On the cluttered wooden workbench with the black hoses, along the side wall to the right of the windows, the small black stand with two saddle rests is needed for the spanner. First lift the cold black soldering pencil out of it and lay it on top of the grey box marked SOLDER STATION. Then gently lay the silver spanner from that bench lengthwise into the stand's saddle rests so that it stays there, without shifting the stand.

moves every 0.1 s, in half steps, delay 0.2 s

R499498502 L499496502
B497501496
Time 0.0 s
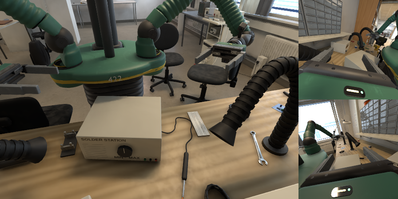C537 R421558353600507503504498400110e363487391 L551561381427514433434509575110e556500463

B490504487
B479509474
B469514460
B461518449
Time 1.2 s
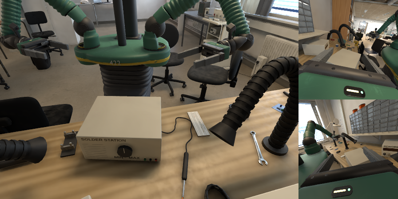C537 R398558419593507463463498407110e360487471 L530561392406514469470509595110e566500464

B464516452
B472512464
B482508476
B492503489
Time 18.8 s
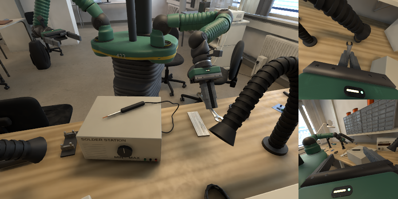C537 R398558451584507446446498416110e373487515 L549594362515572432403498477013e590538466

L392456500500498500500e462468415
L392458500
L390462499
L390466499
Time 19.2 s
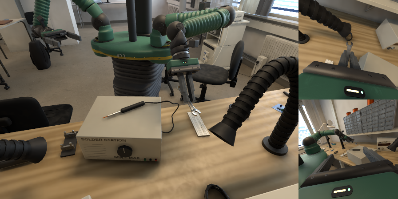C537 R398558451584507446446498416110e373487515 L527586361516572433403499476013e582532449

L390468499
L390470499499500502500
L388472498e412484425
L388476498e405488430
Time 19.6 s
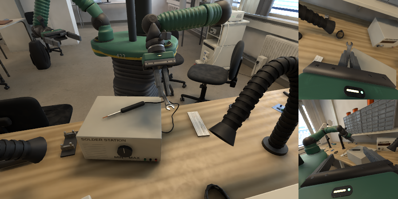C537 R398558451584507446446498416110e373487515 L507581361516572433403499476013e571527436

L388480498e402492437
L388486498
L388490498
L387494499500500500500
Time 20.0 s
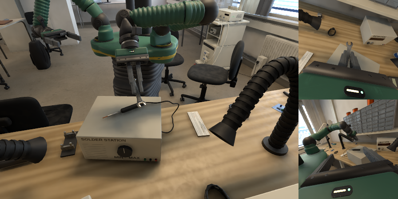C537 R398558451584507446446498416110e373487515 L483577360516572433403498475013e552524421

L387498499
L387506499499500502500
L390512499
L392520500
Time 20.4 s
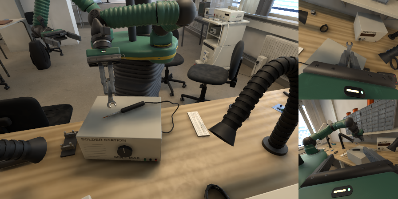C537 R398558451584507446446498416110e373487515 L459577359517573433403499475013e529523413

L393528501497502500500e392534496
L398540502
L403550501
L410560502497502500500
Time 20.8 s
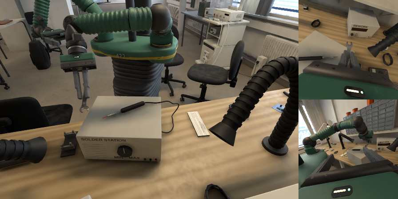C537 R398558451584507446446498416110e373487515 L436582359517572433403499475013e506527411

L418572505
L430582506497502500500
L441590505497504500500
L458594503496504499500
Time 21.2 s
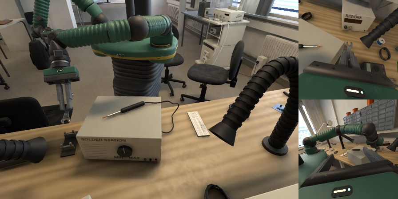C537 R398558451584507446446498416110e373487515 L416598360517571432403499475013e481539415

L472590504496504499500
L487572500
L497550498497504500500
L502526497
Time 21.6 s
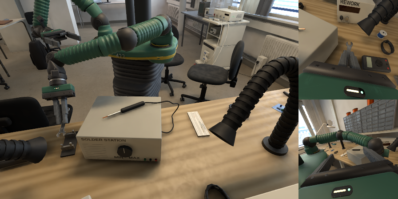C537 R398558451584507446446498416110e373487515 L408616361517569430403500476013e472550420

hold
hold
L504496501
hold
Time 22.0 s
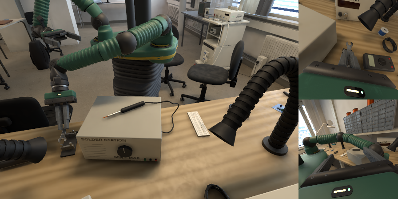C537 R398558451584507446446498416110e373487515 L408620360516569429402500478013e472552420

L505508496
L507530488
L508544483
L505544486500500500500
L505536494
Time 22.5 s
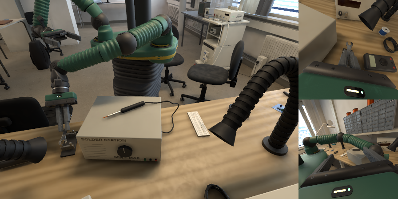C537 R398558451584507446446498416110e373487515 L409624358516569429403500477013e472555421

L502524497500500500500
L503516500
L502508501
L502502501500500500519
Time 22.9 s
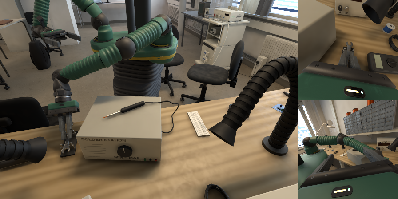C537 R398558451584507446446498416110e373487515 L409631357517569429403500477013e470559422

hold
hold
hold
L503496502
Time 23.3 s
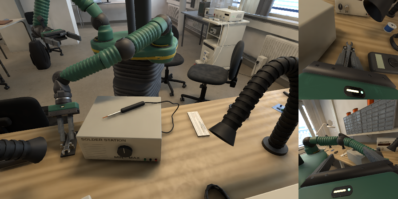C537 R398558451584507446446498416110e373487515 L409633356517569429403500477032e470560423

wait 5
L504496501
hold
L504498501
hold
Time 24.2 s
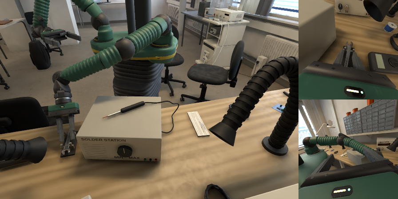C537 R398558451584507446446498416110e373487515 L409633356517569429403500477032e470560423

hold
hold
L501480506
L501462511
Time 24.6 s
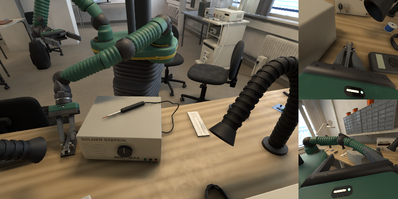C537 R398558451584507446446498416110e373487515 L410633356517569429403500477032e470560423

L499440522
L497424530500500500511
L492412540
L492410547500500500521e502458497
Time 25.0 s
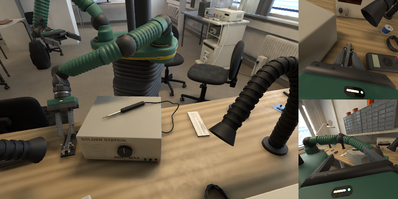C537 R398558451584507446446498416110e373487515 L409625359516569429403500477032e472555421

L492418550
L491428548500498500510
L492446540
L495462529
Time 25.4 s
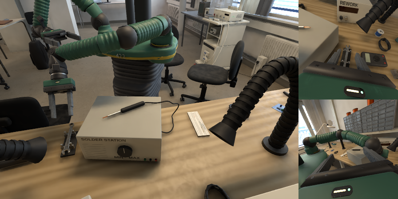C537 R398558451584507446446498416110e373487515 L407608369516569429402500478060e473546419

L499480514
hold
hold
hold
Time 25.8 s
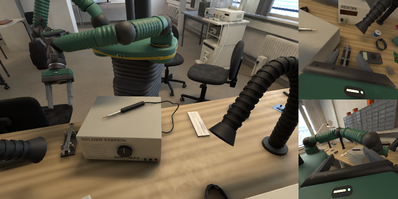C537 R398558451584507446446498416110e373487515 L406602373517569429403500477064e472542421

hold
hold
hold
hold
